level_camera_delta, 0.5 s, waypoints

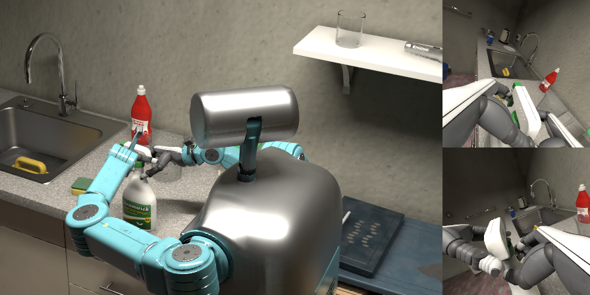R -185 974 1625, -74 47 -49, -56 -1 83, 26, tips 15 26 124, 21 65 125, 5 69 125. L -191 930 1622, 54 49 69, 84 -21 -50, 96, tips 15 12 123, 21 -106 124, 4 -106 125. Camera 1158, 2 48 88, 100 -5 0

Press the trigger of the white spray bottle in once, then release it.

R500500500500500500486t502519494i499489496m499492497 L504498498501500499478t500483501i500511501m500510500
